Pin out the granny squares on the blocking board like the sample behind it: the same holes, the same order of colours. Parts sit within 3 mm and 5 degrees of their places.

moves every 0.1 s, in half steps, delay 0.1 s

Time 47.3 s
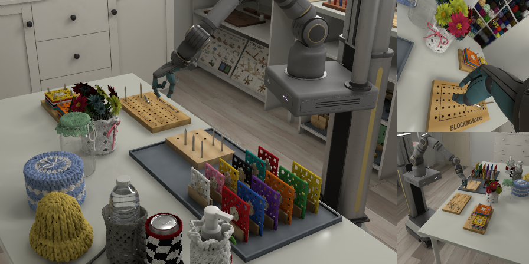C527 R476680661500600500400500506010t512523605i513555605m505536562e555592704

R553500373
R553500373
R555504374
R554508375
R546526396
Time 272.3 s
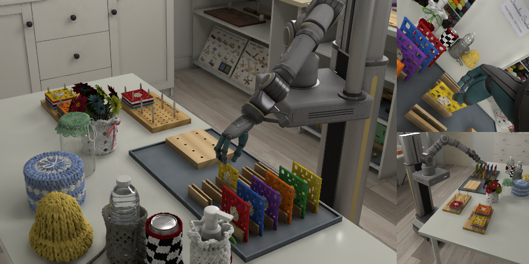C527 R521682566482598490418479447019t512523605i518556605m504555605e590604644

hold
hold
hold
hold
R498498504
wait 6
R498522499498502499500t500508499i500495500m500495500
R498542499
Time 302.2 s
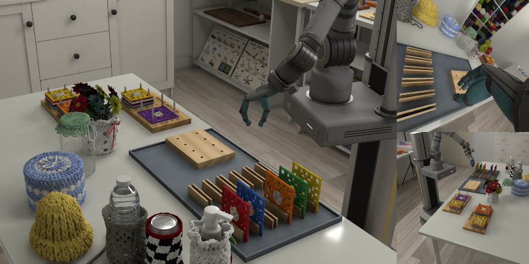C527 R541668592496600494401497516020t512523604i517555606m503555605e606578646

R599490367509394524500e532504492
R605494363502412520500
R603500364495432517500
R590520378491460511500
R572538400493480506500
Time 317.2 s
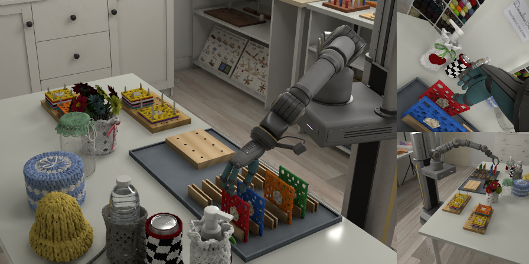C527 R523676522482598489417479448020t512523604i518556606m503556605e596618606

hold
hold
R498498504
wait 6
R499522502500498500500t500504500i500493500m501495500
R501544503500496500500
R501546503500496500500t500504500i500493499m500494500
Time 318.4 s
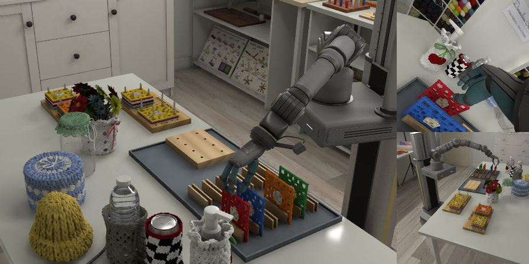C527 R523678522482598489417479448015t512525604i518553606m503554606e596618606

R499528502t500504500i500493499m500494500
R499512502t500504500i500494500m500494500
Rt500504500i500495500m500494500
Rt501500500i499499500
Rt501504499i499497498m500499499
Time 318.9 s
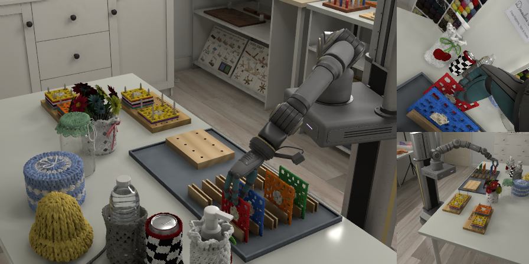C527 R523683523483598488418479446004t513529605i518545606m504546606e596620605

Rt501507497i499495497m500499498
R499496502i500495498
R499472502t500507498i500494498m500497499
R498442504
R492402514501498498500
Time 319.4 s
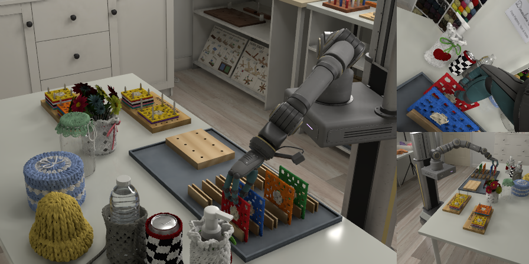C527 R523682523483598489418479446002t513530604i518545605m503546605e596619605

R480376531501500492500m500498499
R459382569501502483500e474416550
R440410607497508472500
R427454638487520459500
R421486651477534448500
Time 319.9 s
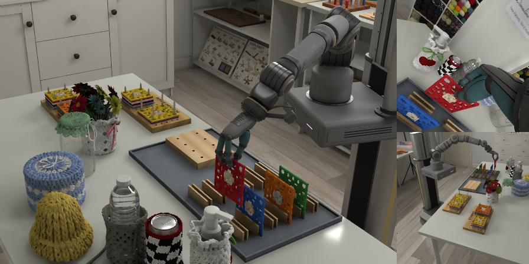C527 R518661532490599489416486447002t512530604i518544605m503545605e592605613

R427508654469548441500
R437516649462558438500
R451518649459564439500
R459518650457566442500
R467518656459566445500
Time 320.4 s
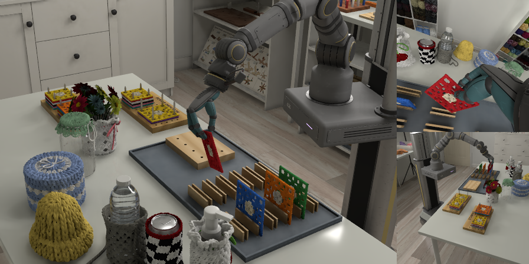C527 R504661563523590463404515479002t512530604i518544605m503545605e580592631

R474520659460566448500
R484520663459566449500e491472570
R488520663457566453500
R493520663456568455500
R493522663456570455500
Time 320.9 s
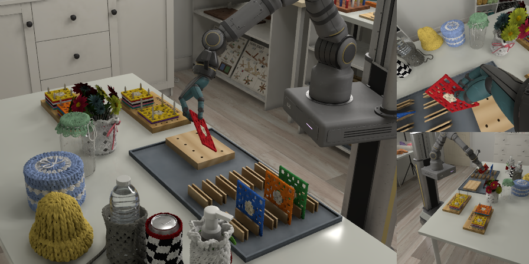C527 R499664596525562426415551514002t512530604i518544605m503545605e577585647

R493522661457572458500
R491522657457574458500
R487520651457578458500
R482520647457582458500
R475520642457588459500
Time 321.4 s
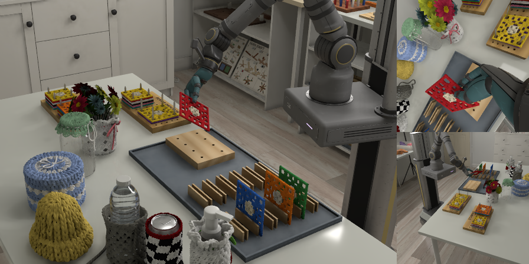C527 R496668632488528405455584530002t512529604i518544605m503545605e574583660

R469520637457590459500
R461520636454592460500e472516520
R451522638455592463500e466522518
R443526641462582472500e456530520
R441534640473570482500
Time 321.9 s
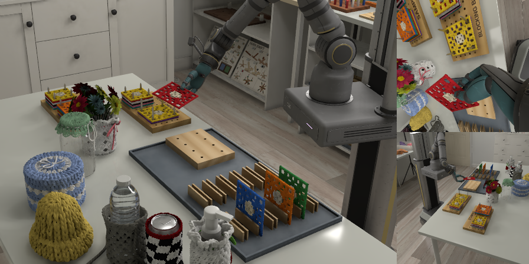C527 R488672659438510422495598517002t512529604i518544605m503545605e569586664

R448548624484546491500
R462560597493526497500
R479562558
R490552528
R497534507
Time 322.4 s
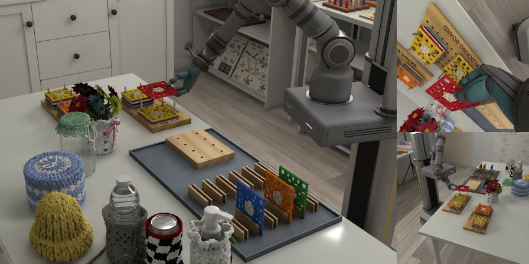C527 R477682684417508445507600503002t512529604i518544605m503545605e558596671

Rt501508498i499496499
hold
hold
hold
hold
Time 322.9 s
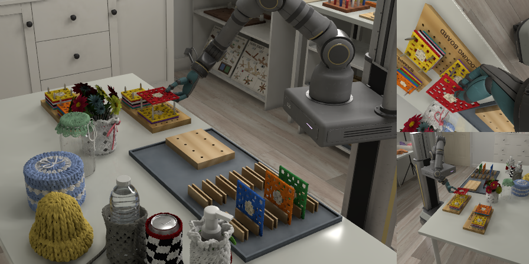C527 R477686685416508446507600504002t512530604i518544606m503545605e556599672

hold
R501498498
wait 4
R500500500
hold
hold
R501508503498506499500
R500514504496510498500
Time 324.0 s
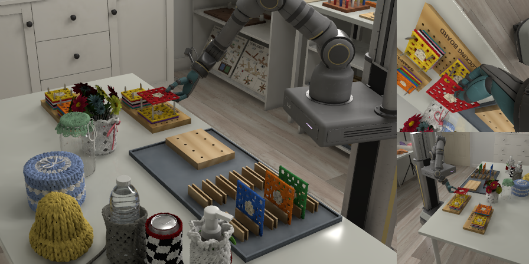C527 R477686685416508446507600504002t512530604i518544606m503545605e556599672

R500520504
R499522502498506499500
R500522500506502492500
R500520500512500481500
R498518499516500472500
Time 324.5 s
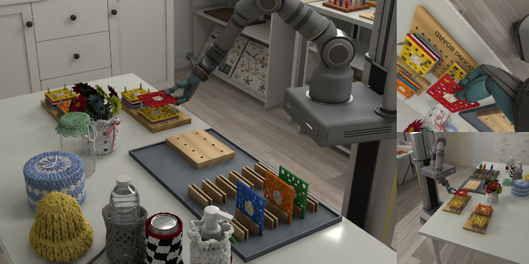C527 R477690686414508450508600502002t512530604i518544606m503545605e554600672

R496514498519500471500
R494512498516500474500
R494508498512500481500
R496506498507502488500
hold
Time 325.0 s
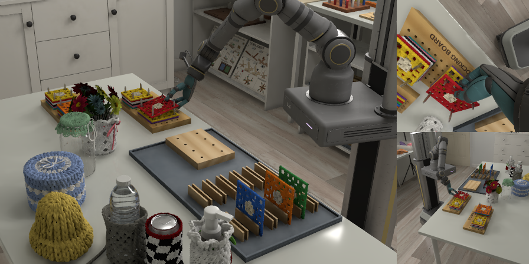C527 R476694685418530451526595514002t512530604i518544606m503545605e554601667

hold
hold
hold
R502500501
hold
hold
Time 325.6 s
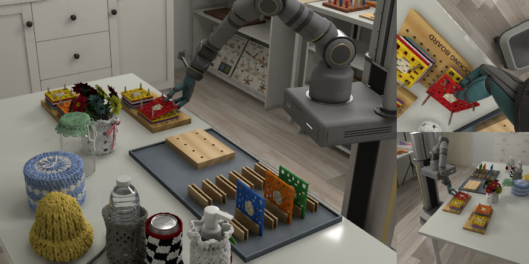C527 R476695685418533453529594515002t512530604i518544606m503545605e554601666

Rt500508498m501499500
hold
hold
R500498500t500504499i500497499m500499499
R500498500501498498500t501500500i500499500
